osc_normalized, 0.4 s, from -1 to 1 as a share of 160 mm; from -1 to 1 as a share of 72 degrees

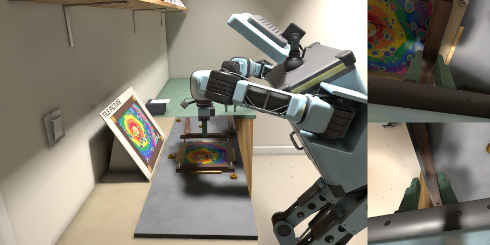R 334 -340 108, 0 0 -100, 100 -3 0, 32. L 457 -78 86, 0 0 -100, 1 -100 0, 23. Base. Camera 410 1130 558, 11 -94 -33, -99 -9 -5

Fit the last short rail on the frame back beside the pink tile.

[0.000, 0.000, 0.000, 0.000, 0.000, 0.000, 0.42, -0.021, -0.202, -0.029, 0.000, 0.000, 0.000, 1.00, 0.000, 0.000, 0.000]
